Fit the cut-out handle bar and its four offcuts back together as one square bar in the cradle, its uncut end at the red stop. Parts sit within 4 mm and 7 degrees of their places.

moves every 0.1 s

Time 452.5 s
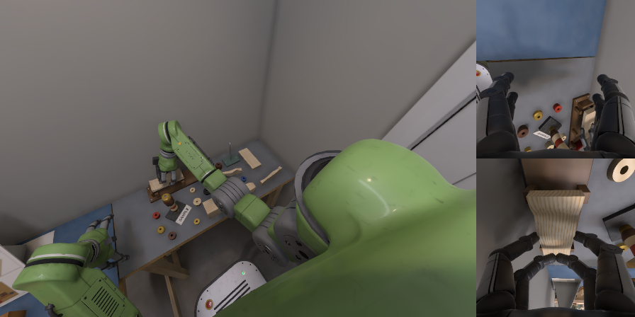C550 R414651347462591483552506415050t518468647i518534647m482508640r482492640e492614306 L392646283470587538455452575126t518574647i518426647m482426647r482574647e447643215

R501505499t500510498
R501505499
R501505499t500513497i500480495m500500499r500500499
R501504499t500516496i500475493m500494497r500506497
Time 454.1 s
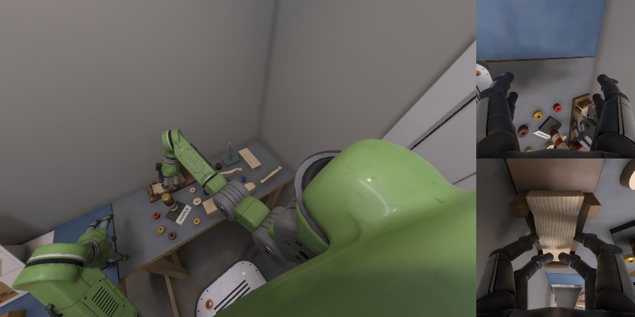C550 R413660347462591483552506415050t518468647i518534647m482510641r482490641e492618305 L392646283470587538455452575126t518574647i518426647m482426647r482574647e447643215

Rt500523493i500466489m500491496r500509496
Rm500496498r500504498
Rt500517496i500475494m500498500r500502500 Lt500497500i500503500m500503500r500497500
Rt500506499i500491499m500499500r500501500 Lt500492500i500509500m500509500r500491500
Rt500499500i500501500m500501500r500499500 Lt500488500i500512500m500512500r500488500
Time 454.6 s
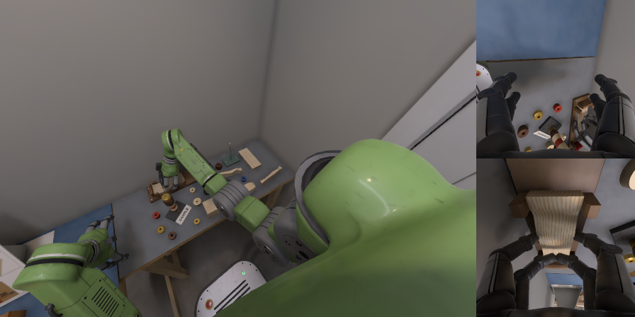C550 R413660347463591483552506415051t518467647i518534647m482507640r482493640e492617305 L392646283470587538455452575119t518568647i518433647m482433647r482567647e447643215

Rt500499500m500501500r500499500 Lt500490500i500511500m500511500r500489500
Rt500499500i500502500m500502500r500498500 Lt500492500i500511500m500511500r500489500
Rt500499500i500503500m500503500r500497500 Lt500494500i500511500m500511500r500489500
Rt500495500i500506501m500509502r500491502 Lt500495500i500511500m500511500r500489500
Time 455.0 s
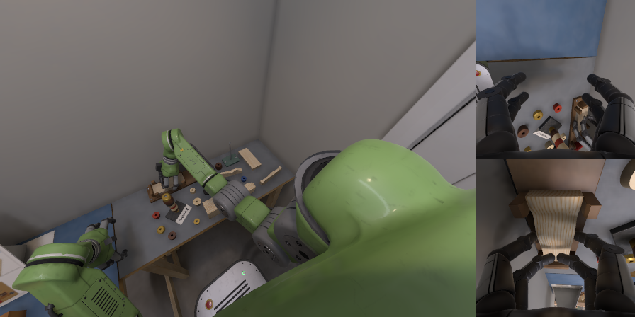C550 R414660347463591483552506415055t518464647i518535646m482510640r482490640e492617305 L392646283470587538455452575094t518557647i518447647m482447647r482553647e447643215

Rt500491499i500511500m500523505r500477505 Lt500494500i500510500m500510500r500490500
Rt500494499i500513500m500524505r500476505 Lt500493500i500504500m500504500r500496500
R501501499t500499500i500512500m500519504r500481504 Lt500492500i500504500m500504500r500496500
Rt500503500i500510500m500511502r500489502 Lt500501500i500505500m500505500r500495500
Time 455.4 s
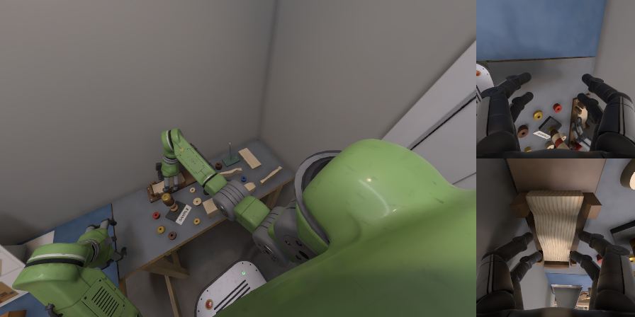C550 R413660347463591483552506415070t518458647i518544646m482534646r482466646e492617305 L392646283470587538455452575078t518548647i518454647m482454647r482546647e447643215

Rt500503500 Lt500491500i500521498m500521498r500479498
Rt500502500i500501500m500503500r500497500 Lt500498500i500500499m500500499r500500499
Ri500494500 Lt500494500i500503500m500503500r500497500
Ri500491500 Lt500500499i500490501m500490501r500510501
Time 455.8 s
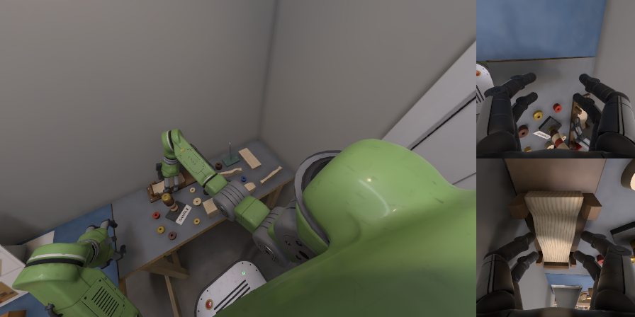C550 R414661347462591483552506415069t518461647i518546646m482538647r482462647e492618305 L392646283470587538455452575067t518544647i518461646m482461646r482539646e447643215

Ri500492500
Ri500494500 Lt500501500i500495500m500495500r500505500
Ri500494500
Ri500493500
Ri500493500
Ri500492500
R500496500i500491500
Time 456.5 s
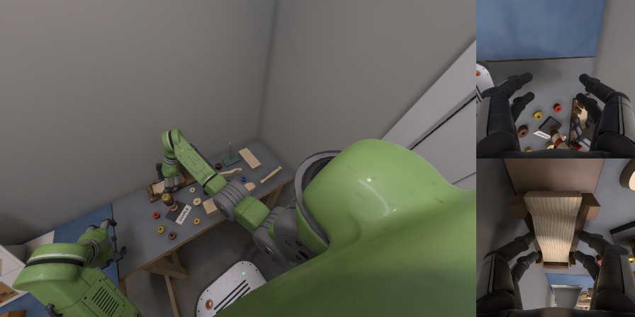C550 R414661347463591483552506415066t518461647i518543647m482538647r482462647e492618305 L392646283470587538455452575073t518545647i518456647m482456647r482544647e447643215

R500493500i500490499
R501486500i500490499
R503480499t500503500i500497500m500497500r500503500
R507475500t500508500i500498500m500492500r500508500
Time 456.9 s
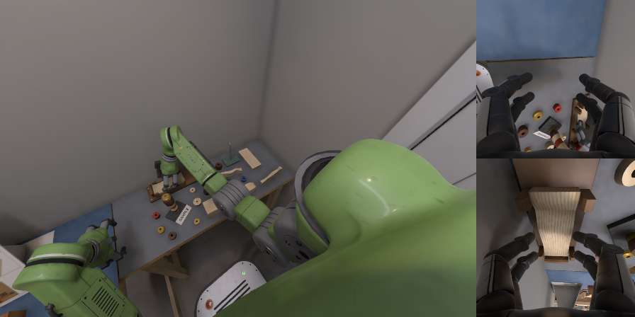C550 R414656347462591483552506415057t518462647i518534646m482538647r482462647e492616305 L392646283470588538455452575073t518545647i518456647m482456647r482544647e447643215

R514475501500501500500t500512500i500493500m500488500r500512500
R529479505499502499500t500512500i500488500m500488500r500512500
R543485509499504499500t500503499i500495499m500496499r500504499
R552491512499504499500t500512496i500482495m500483495r500517495
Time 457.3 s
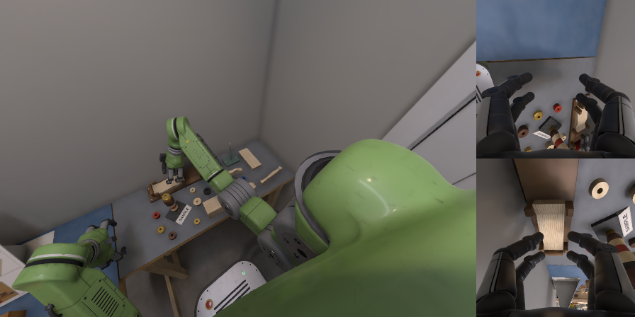C550 R425647349462591484549506413036t518474647i518526646m482526646r482474646e498615305 L392646283470587538455452575073t518545647i518456647m482456647r482544647e447643215

R555495512498504499500t500504500i500497500m500496500r500504500
R555496512498505498500t500507499i500492498m500491498r500509498
R555498512498505498500t500514495i500481493m500480493r500520493
R555499511499505498500t500498501i500503502m500504502r500496502
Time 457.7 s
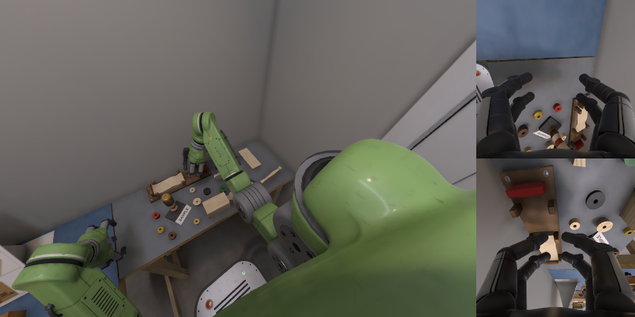C550 R446645354462591485543504410012t518485644i518513643m482512643r482487643e509616302 L392646283470587538455452575073t518545647i518456647m482456647r482544647e447643215

R555499512499505498500m500510504r500490504
R555500512498505498500i500513505
R554502512498505498500
R549505510499504498500
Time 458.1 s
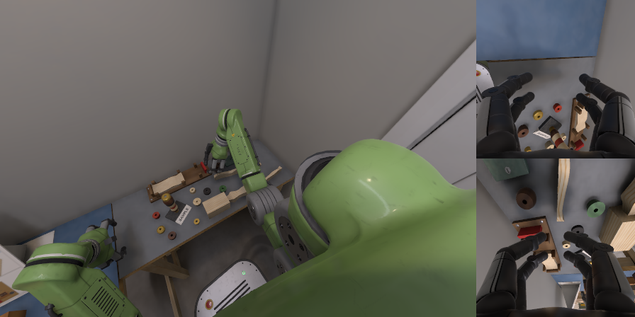C550 R468645359462592487536501407027t518478646i518521647m482522647r482478647e518615300 L392646283470587538455452575073t518545647i518456647m482456647r482544647e447643215

R541508508499503498500
R529511506
R518512503
R509510501
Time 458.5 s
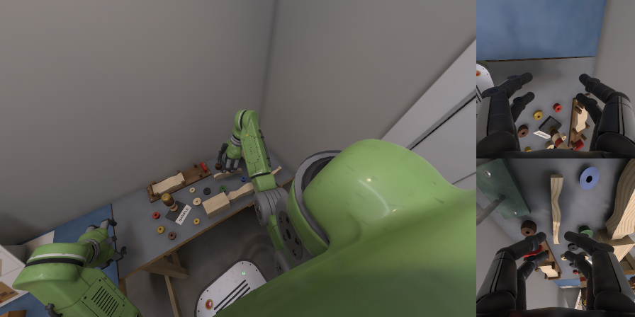C550 R481649362463592487534500406028t518478646i518522647m482522647r482478647e522615299 L392646283470587538455452575073t518545647i518456647m482456647r482544647e447643215

R503506500
R501503500
R500501499
hold
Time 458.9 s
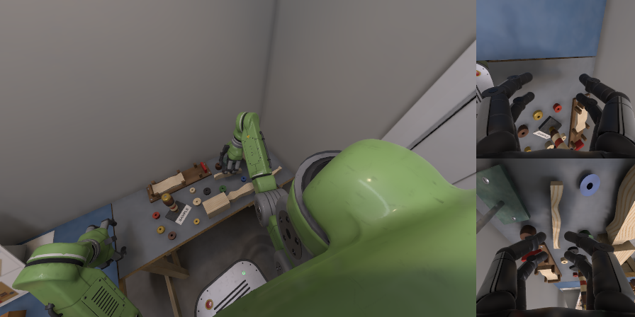C550 R482651362463592487534500406028t518478646i518522647m482522647r482478647e522616299 L392646283470587538455452575073t518545647i518456647m482456647r482544647e447643215

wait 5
L501499498
hold
hold
hold
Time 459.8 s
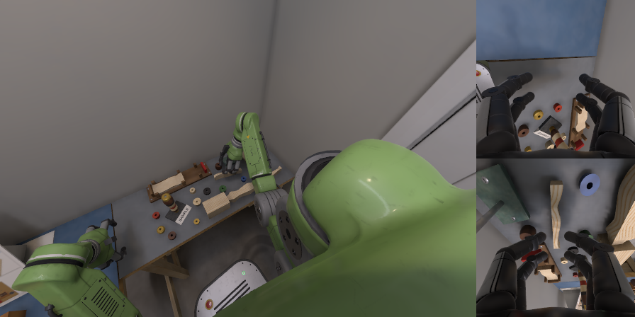C550 R482651362463592487534500406028t518478646i518522647m482522647r482478647e522616299 L392646283470587538455452575073t518545647i518456647m482456647r482544647e447643215

R500509498t500502500i500497499m500496499r500504499
R500518498500501500500t500506498i500491497m500491497r500509497
R500522498t500501500i500498500m500498500r500502500
R500519499t500505499i500493498m500493498r500507498
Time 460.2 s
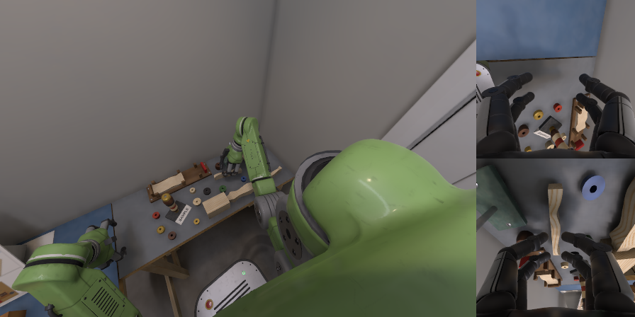C550 R482657362463592487533500406019t518482645i518516645m482517645r482483645e522619298 L392646283470587538455452575073t518545647i518456647m482456647r482544647e447643215

R500514499t500499501i500503501m500503501r500497501
R500509499i500503501
hold
hold
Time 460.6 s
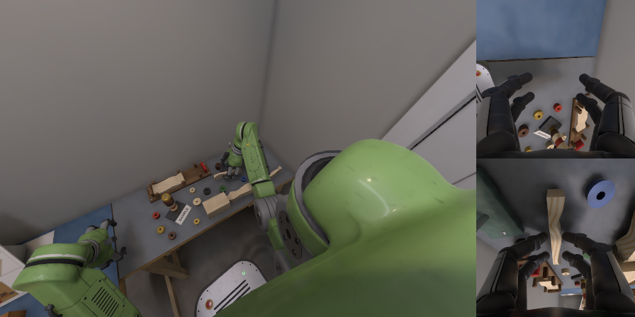C550 R482662362463592487533500406021t518481646i518519646m482519646r482481646e523622297 L392646283470587538455452575073t518545647i518456647m482456647r482544647e447643215

hold
Rt500504500i500496500m500496500r500504500
hold
Rt500505500i500496500
Rt500504500i500496500m500496500r500504500
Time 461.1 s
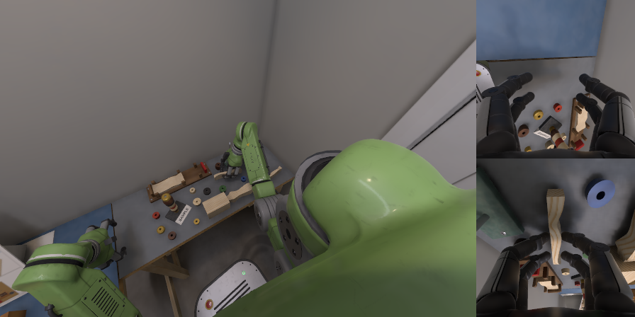C550 R482662362463592487533500406014t518485646i518516646m482516646r482484646e523622297 L392646283470587538455452575073t518545647i518456647m482456647r482544647e447643215

Rt500504500i500496500m500496500r500504500
Rt500499500i500501500
Rt500501500i500499500
Rt500510496i500484494m500488495r500513495
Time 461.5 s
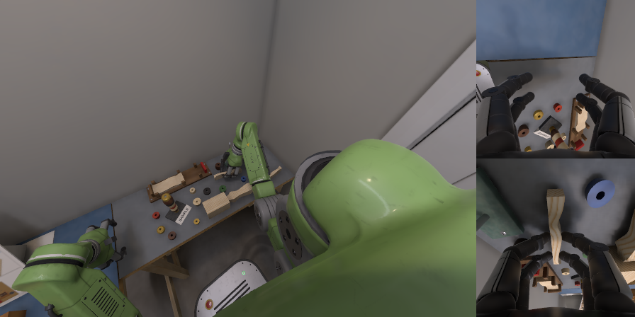C550 R482662362463592487533500406013t518486647i518516647m482512646r482487646e523622297 L392646283470587538455452575073t518545647i518456647m482456647r482544647e447643215

Rt500520490i500471485m500475486r500526486
Rt500525486i500465479m500468480r500532480
Rt500522488i500468482m500471483r500529483
Ri500469483m500473485r500527485
hold
Rt500521489
hold
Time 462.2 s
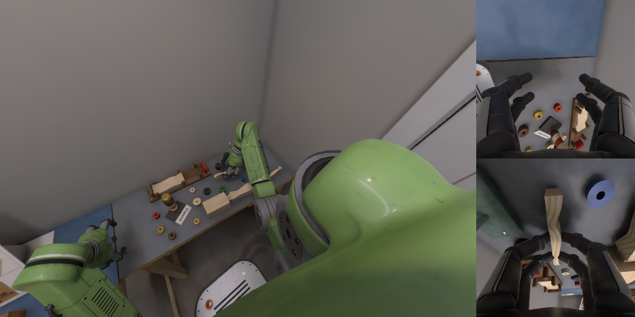C550 R482662362463592487533500406008t518489646i518513646m482510645r482490645e523622297 L392646283470587538455452575073t518545647i518456647m482456647r482544647e447643215

R500497499
R500491499
R498483499
R495474498
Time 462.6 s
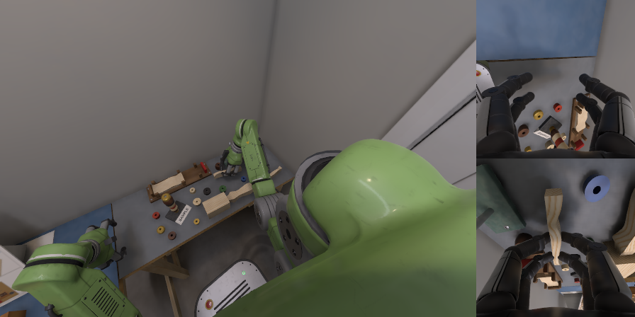C550 R481657362463592487533500406008t518489646i518513646m482510645r482490645e522620297 L392646283470587538455452575073t518545647i518456647m482456647r482544647e447643215

R484471496
R468473493501498500500
R455479491501497500500
R447485489500496500500e480494508
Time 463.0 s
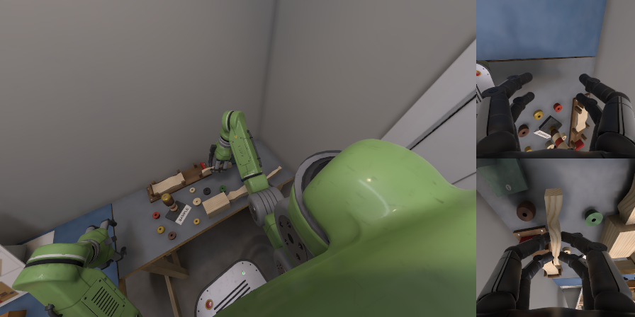C550 R467647359464592487535501406008t518489646i518513646m482510645r482490645e518616300 L392646283469587538455452575073t518545647i518456647m482456647r482544647e447643215

R445491488500496501500e477497509
R444495488501495501500e475498509
R445497489501495501500
R445497489501496500500
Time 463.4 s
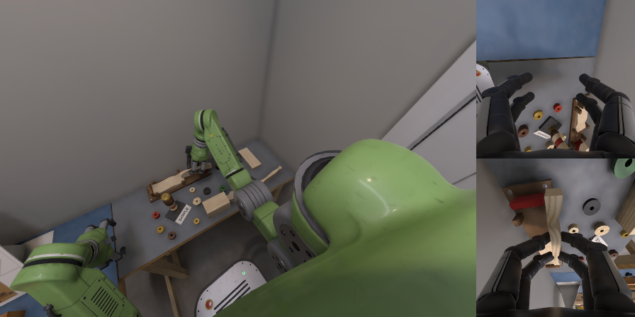C550 R444645355465592485542501409008t518489646i518513646m482510645r482490645e508614304 L392645283469587538455452575073t518545647i518456647m482456647r482544647e447643215

R444498489501496501500
R444499489501496501500
R448501490501496501500
R455503491501497501500
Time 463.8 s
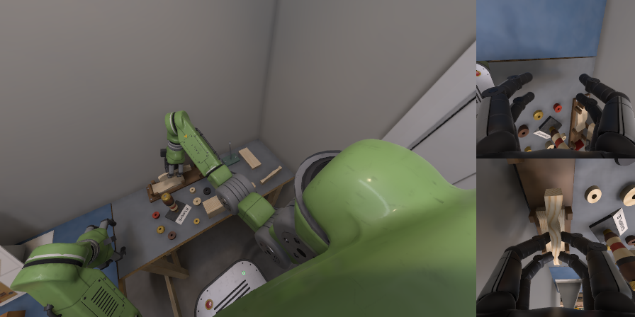C550 R422645350467593483547501412008t518489646i518513646m482510645r482490645e495611307 L392645283469587538455452575073t518545647i518456647m482456647r482544647e447643215

R465506492501498501500
R476508495501499501500
R487508497
R494507499
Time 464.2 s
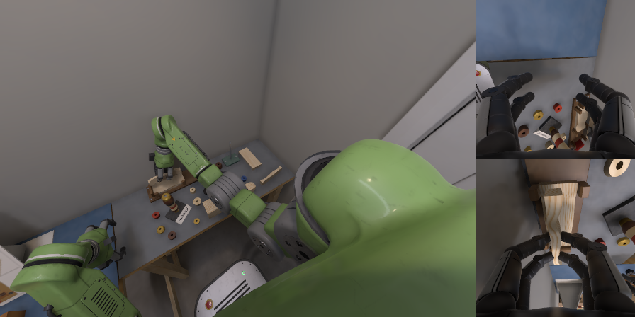C550 R412648348467593483549502413008t518489646i518513646m482510645r482490645e488610308 L392645283470587538455452575073t518545647i518456647m482456647r482544647e447643215

R499504500501500501500
R501502500
hold
hold
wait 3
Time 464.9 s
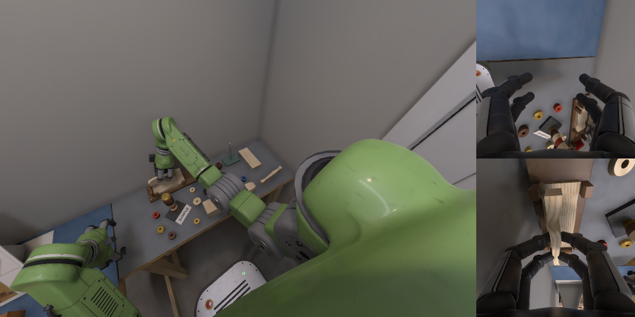C550 R412649349466593484549503413008t518489646i518513646m482510645r482490645e488611308 L392645283470587538455452575073t518545647i518456647m482456647r482544647e447643215

R502499500
hold
hold
hold
R501501499m500474486r500526486
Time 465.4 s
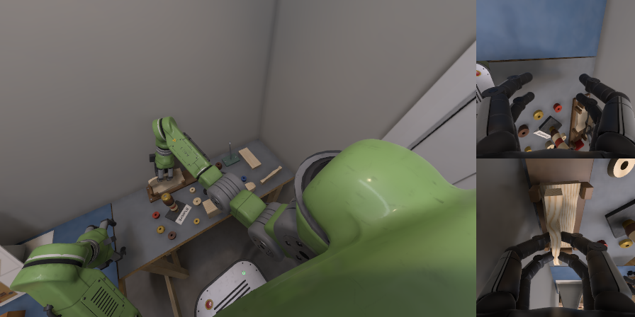C550 R412649349466593484549503413008t518489646i518513646m482510645r482490645e488611308 L392645283470587538455452575073t518545647i518456647m482456647r482544647e447643215

R501503499
R501505499499500500500
R501505499
R501505500
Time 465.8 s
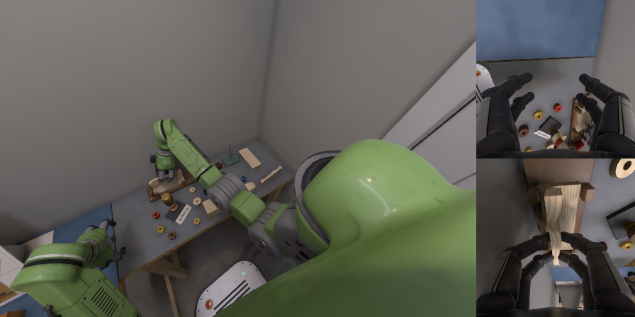C550 R412652349466593483549502413008t518489646i518513646m482510645r482490645e489612308 L392645283470587538455452575073t518545647i518456647m482456647r482544647e447643215

R501505500
R501505499
R500505499
R500505499
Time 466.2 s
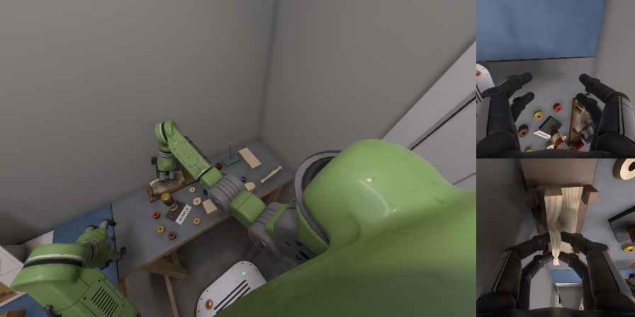C550 R412654349466593483549502413008t518489646i518513646m482510645r482490645e489613308 L392645283470587538455452575073t518545647i518456647m482456647r482544647e447643215

R500505499
R501505499
R500504499
R500502499
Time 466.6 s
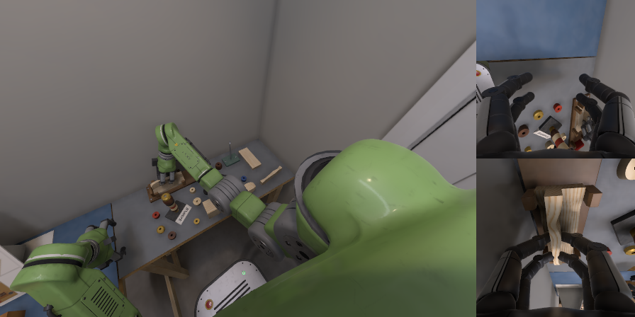C550 R412656348466593483549502413008t518489646i518513646m482510645r482490645e489614308 L392645283470587538455452575073t518545647i518456647m482456647r482544647e447643215

hold
R501501499
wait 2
Rt500512494i500482492m500485493r500515493
Rt500501500i500498500m500498500r500502500
Rt500499500i500501500m500501500r500499500
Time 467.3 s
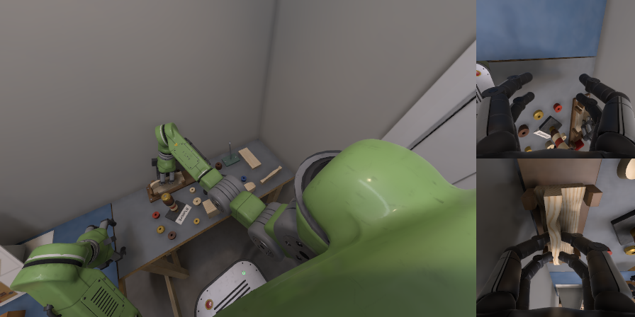C550 R412656349466593483549502413010t518487646i518514646m482511645r482488646e489614308 L392645283470587538455452575073t518545647i518456647m482456647r482544647e447643215

Rt500499500i500501500m500501500r500499500
Rt500499499i500502499m500502499r500499499
Rt500498500m500502500r500498500
Rt500498500i500502500m500502500
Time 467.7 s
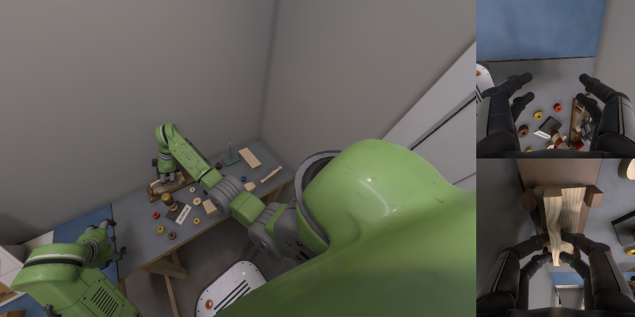C550 R412657348466593483549502413014t518485646i518516646m482513645r482486645e489614308 L392645283470587538455452575073t518545647i518456647m482456647r482544647e447643215

Rt500499500i500501500m500501500r500499500
R501499500503500502500t500499500m500502500r500498500
R501499500507500505500t500499500m500503501
R501499499512500507500t500498501i500501501r500497501
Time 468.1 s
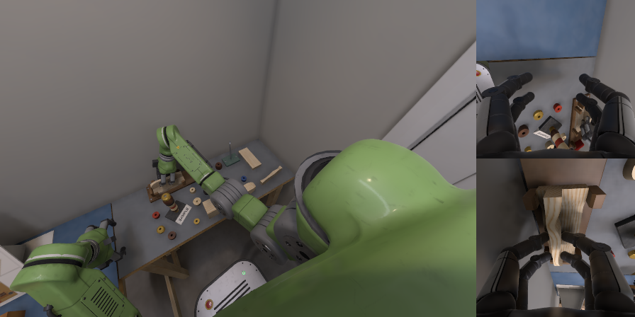C550 R412656349462592489549509413017t518484646i518517646m482516646r482485646e490616306 L392645283470587538455452575073t518545647i518456647m482456647r482544647e447643215

R500498500514500509500m500502501r500498501
R500498501515500509500t500499500
R499499501516500510500
R499499501515500509500 L500500500
